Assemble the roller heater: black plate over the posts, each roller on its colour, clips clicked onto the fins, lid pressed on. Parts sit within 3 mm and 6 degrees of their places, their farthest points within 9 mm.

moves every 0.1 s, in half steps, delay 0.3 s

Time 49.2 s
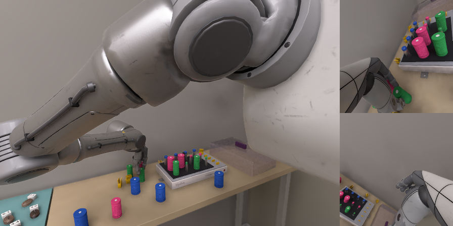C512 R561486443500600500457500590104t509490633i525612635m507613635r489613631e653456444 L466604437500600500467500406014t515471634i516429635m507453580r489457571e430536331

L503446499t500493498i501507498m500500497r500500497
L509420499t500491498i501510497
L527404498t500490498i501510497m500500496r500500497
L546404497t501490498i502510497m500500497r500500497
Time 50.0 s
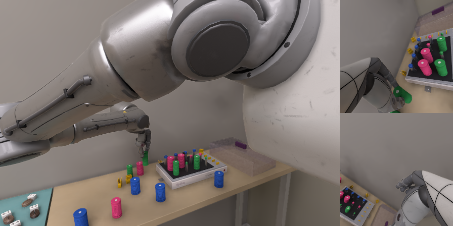C512 R561486443500600500457500590104t509490633i525612635m507613635r489613631e653456444 L472583437500600501467501406011t515469634i517432635m507452576r489457567e426528332

L615478499t501490497m500500497r500499497e541524564
L616484497t501490498m500500497
L603502497t501491498m500500497r500499498
L587522499
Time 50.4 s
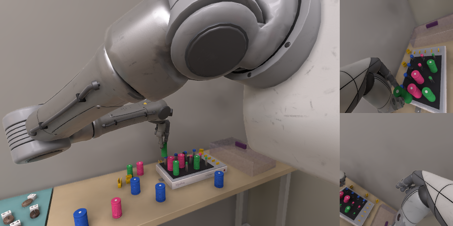C512 R561486443500600500457500590104t509490633i525612635m507613635r489613631e653456444 L494575437500600500467500405010t515469634i517432635m507452572r489456563e431531341

L555536499
L523532496t501490497m500499499r500499499
L504520495
L499506497
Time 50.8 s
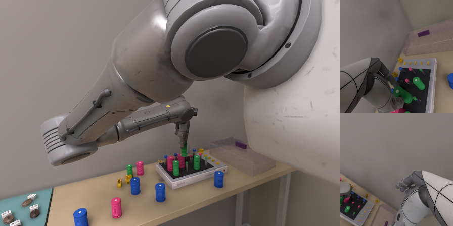C512 R561486443500600500457500590104t509490633i525612635m507613635r489613631e653456444 L514577437500600500467500405011t515469634i517432635m507452569r489455561e441538352

hold
hold
L497506501
L497518503
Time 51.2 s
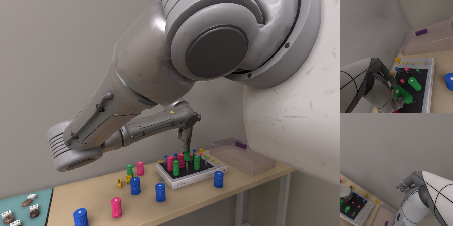C512 R561486443500600500457500590104t509490633i525612635m507613635r489613631e653456444 L515580437500600500467500406011t515469633i517432635m507451568r489454560e443541352

L497538501
L499552497
L499548497
L501534498
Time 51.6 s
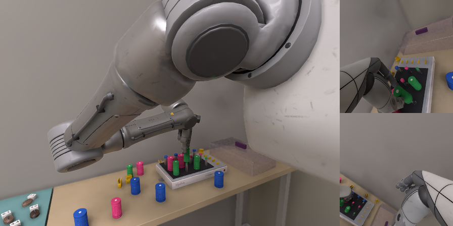C512 R561486443500600500457500590104t509490633i525612635m507613635r489613631e653456444 L515583438500600500467500406011t515469633i517432635m507451568r489454560e444542352

L501516498
hold
hold
hold
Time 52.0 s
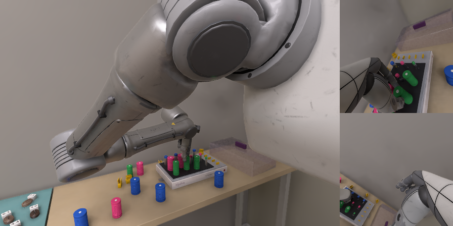C512 R561486443500600500457500590104t509490633i525612635m507613635r489613631e653456444 L515592438500600500467500406011t515469633i517432635m507451568r489454560e446546349

L501504498t500495499i500504499
L500508500t500499500i500500501
L500510500t500501500i500499500
L501506498
L501502498t500500499i500499499
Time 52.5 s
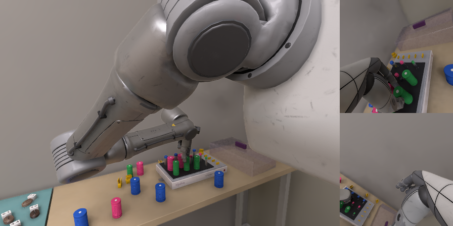C512 R561486443500600500457500590104t509490633i525612635m507613635r489613631e653456444 L515592438500600500467500406011t515469633i517432635m507451568r489454560e446547349

Lt500500499i500498500
L501494498t499504500i500494500m500500501r500500501
L499488497t499509500i500489500m500501506r500502505
L499472497t498513501i499487501m500502508r500503507
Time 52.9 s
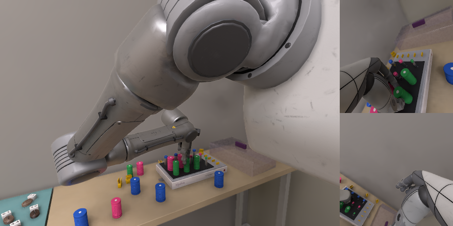C512 R561486443500600500457500590104t509490633i525612635m507613635r489613631e653456444 L515594438500600500467500406014t515472634i517431635m507451568r489454560e447548348

L493456495t498509501i499490501m500502508r500503507e485474511
L480438490500498500500t499503500m499500506r500501506e472462506
L462430482500496500500m499500504r500500504e460456492
L436450472500494500500t500499500e451460467
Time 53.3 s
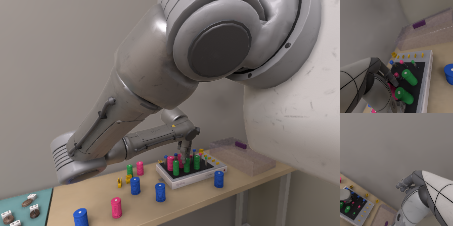C512 R561486443500600500457500590104t509490633i525612635m507613635r489613631e653456444 L515592438500600500467500406027t514480633i517421635m507453573r489456564e446547349

L416478463500492500500m500500502
L403506458500492500500r500500501
L401520457500492500500
L401528457498492499500
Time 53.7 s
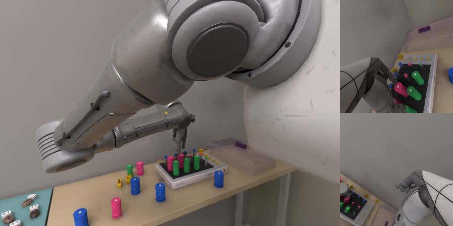C512 R561486443500600500457500590104t509490633i525612635m507613635r489613631e653456444 L508580435500600501470501405032t513483634i516416636m506453579r489457570e439539347

L404528459500492500500
L404530459499492502500
L406532460499492502500
L416538463500492500500
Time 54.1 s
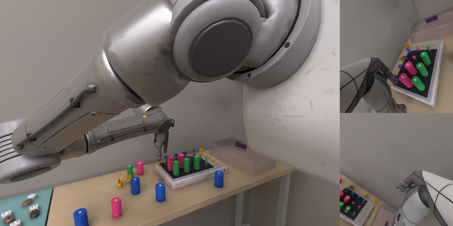C512 R561486443500600500457500590104t509490633i525612635m507613635r489613631e653456444 L488583427501600500475500403032t513483634i516416636m507453580r489457571e429535330

L429544469500494500500
L454540479500496500500
L479530489
L497516497
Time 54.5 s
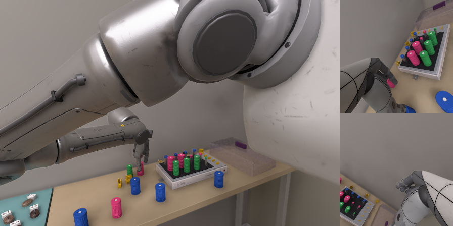C512 R561486443500600500457500590104t509490633i525612635m507613635r489613631e653456444 L469590419500600500481500402032t513483634i516416636m507453580r489457571e424531315

hold
hold
hold
L501506498t500499500i500503499
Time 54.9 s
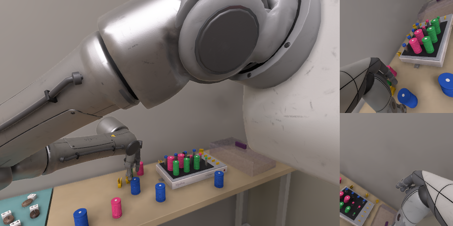C512 R561486443500600500457500590104t509490633i525612635m507613635r489613631e653456444 L462597416501600500482500402032t513483634i516416636m507453580r489457571e424532310

L501514498t501496500i500506499
L503526499i500506500
L502530501t501496500
L500528500t501496500i500504500
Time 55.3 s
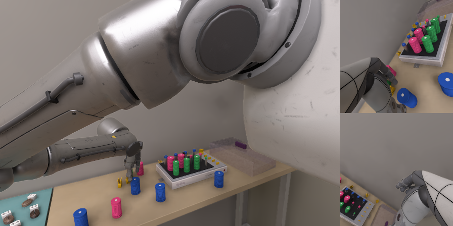C512 R561486443500600500457500590104t509490633i525612635m507613635r489613631e653456444 L462598416500600500482500402031t513483634i516417635m507453580r489457571e425532310

L501518498i500506500
Lt501496500i500506500e502502505
L503500499t501496500i500505500
L506490502t500501500i500501500
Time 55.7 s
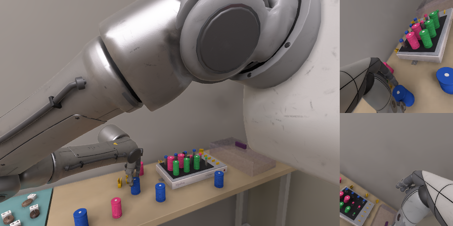C512 R561486443500600500457500590104t509490633i525612635m507613635r489613631e653456444 L462604417500600500482500402024t514478634i516423636m507453580r489457571e426536311

L511482509t500496499i500506498m500500499r500500499
L524468527t501492498i501510497m500500497r500500497
L539458546t501488498i501512497m500500496
L552448562t501488498i501510498r500500497
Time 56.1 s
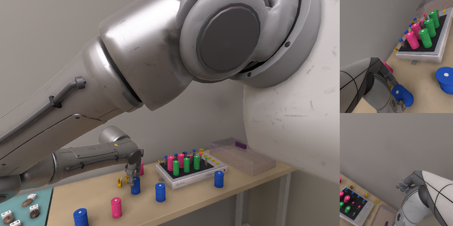C512 R561486443500600500457500590104t509490633i525612635m507613635r489613631e653456444 L463603417500600500482500402021t514477634i517426636m507453580r489457571e427536311

L560442570t501488498m500500497r500500497
L561438572t501488498m500500497r500500497
L561440572t500489498m500500497r500500497
L561440572t500489498i501511497m500500497r500499497
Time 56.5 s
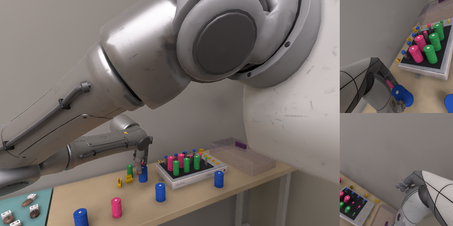C512 R561486443500600500457500590104t509490633i525612635m507613635r489613631e653456444 L471595427501600500482500402019t514476634i516428635m507453576r489457568e428536320

L562442571t500489498m500500497r500499497e530486596
L560454565t500489498i502511497m500500497r500499497e533486589
L551470560t500489498m500500497
L535494540t500489498m500499497r500499498
